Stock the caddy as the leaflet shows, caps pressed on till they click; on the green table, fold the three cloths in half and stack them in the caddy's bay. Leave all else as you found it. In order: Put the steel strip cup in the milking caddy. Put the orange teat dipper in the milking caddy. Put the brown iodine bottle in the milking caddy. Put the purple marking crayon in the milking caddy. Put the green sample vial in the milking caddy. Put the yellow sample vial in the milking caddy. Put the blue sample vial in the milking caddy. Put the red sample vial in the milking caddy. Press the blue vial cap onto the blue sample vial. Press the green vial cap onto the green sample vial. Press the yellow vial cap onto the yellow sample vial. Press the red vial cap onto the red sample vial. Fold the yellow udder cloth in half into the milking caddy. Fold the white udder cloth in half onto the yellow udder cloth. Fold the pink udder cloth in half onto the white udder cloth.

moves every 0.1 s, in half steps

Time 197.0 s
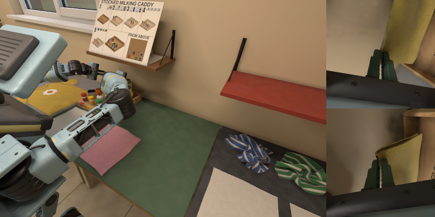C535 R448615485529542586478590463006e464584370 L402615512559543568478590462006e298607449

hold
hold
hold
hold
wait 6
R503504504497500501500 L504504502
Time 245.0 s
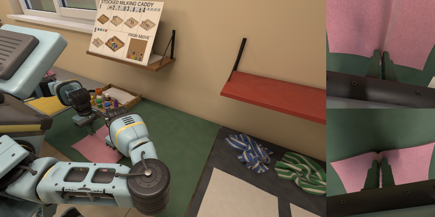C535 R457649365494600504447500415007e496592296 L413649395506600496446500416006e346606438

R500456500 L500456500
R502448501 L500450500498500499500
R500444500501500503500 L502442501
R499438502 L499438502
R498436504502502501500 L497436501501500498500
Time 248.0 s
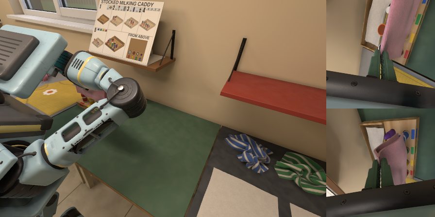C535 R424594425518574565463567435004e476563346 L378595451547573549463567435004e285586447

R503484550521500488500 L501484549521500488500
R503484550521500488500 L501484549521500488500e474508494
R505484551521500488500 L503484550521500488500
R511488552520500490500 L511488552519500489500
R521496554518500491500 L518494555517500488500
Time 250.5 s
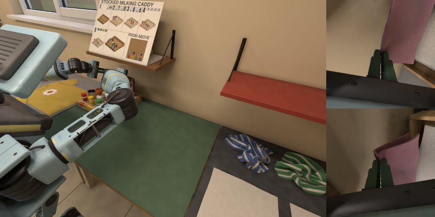C535 R450610483529542586479590463004e466582367 L404610510559542569479591463004e300604449

hold
L498498499
hold
hold
hold
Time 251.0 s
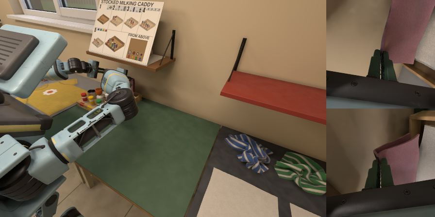C535 R450610483529542586479590463004e466582367 L404610510559542569479591463004e300604449

hold
hold
hold
hold
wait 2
R502504505 L503504504
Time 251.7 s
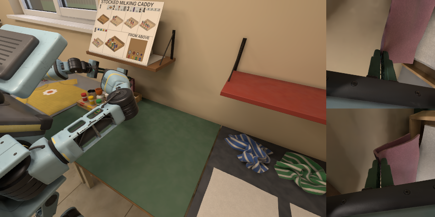C535 R450610483529542586479590463004e466582367 L404610510559542569479591463004e300604449

R506510512 L506510510
R508516517 L510516516498500499500
R511520519499500502500 L512518521
R509522518496500503500 L512520517497500501500
R507524512496500503500 L506522510495500502500
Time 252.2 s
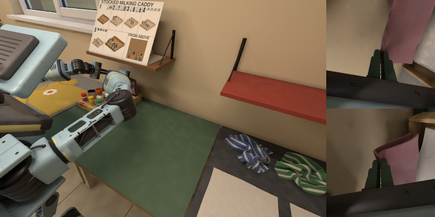C535 R452614487529543585478590462004e464585369 L406614514559543568479590462004e303605449

R500522500494500504500 L499522497491500505500
R493520488488500506500 L493520488490500506500
R489516481488500507500 L489518481488500507500
R490518480488500507500e504490497 L489520481488500507500
R491520482486500507500 L491520482488500507500
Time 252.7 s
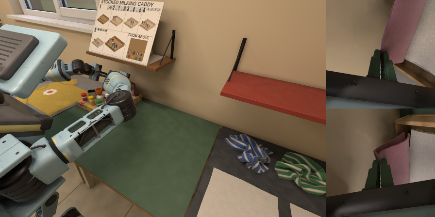C535 R451619485526552582474585455004e464585369 L405619512557552564474585454004e303605449

R491518482486500507500 L490518484485500508500e496486500
R490516484488500507500 L490516484485500508500e500488500
R491518482488500507500 L490516484488500507500e500494500
R491520482485500508500 L492520483488500507500
R492518485485500508500 L490518484488500507500
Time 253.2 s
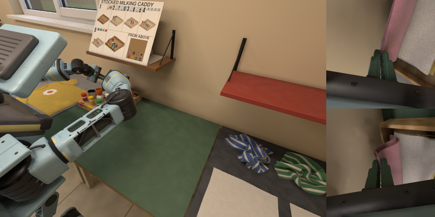C535 R448625480522564574468576444004e465584369 L402625507552564557468576444004e302603449

R492518485488500507500 L491518482485500508500
R491520482488500507500 L491518482485500508500
R491520482486502507500 L492518483488500507500
R490518484486500507500 L490520484488500507500
R490518484485500508500 L490520484488500507500
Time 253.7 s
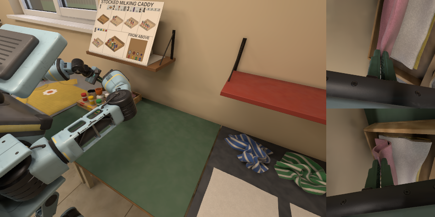C535 R446630476518573566463567435004e464585369 L399630502548573549463567435004e302603449

R491518482487500509500 L491518482486500507500
R491518482488500507500 L491520482485500508500
R491518482488500507500 L490518484487500509500
R492518485486500507500 L492518485488500507500
R492518485486500507500 L492516485488500507500
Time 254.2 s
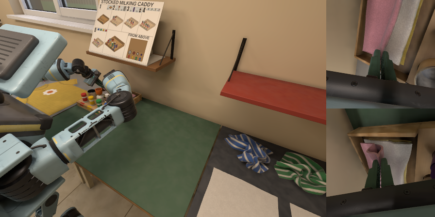C535 R443635471512582556459556428004e464587369 L397635498542582539459556428004e303603449

R491518487488500507500 L493516488486500507500
R493516486488500507500 L493516488488500507500
R493514488488500507500 L493516488488500507500
R494512488488500506500 L493514488488500506500
R495510491491500505500 L495510491491500505500
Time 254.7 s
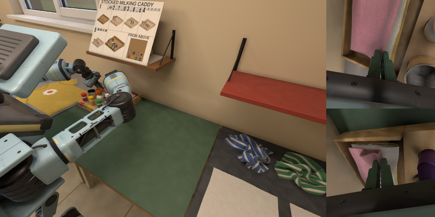C535 R441638468507588548456546423004e464588370 L395638495538587531456546423004e304604449

R496508494494500504500 L496506494494500504500
R497504496 L499502497
hold
hold
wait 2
R499498497494500504500 L497500496494500504500
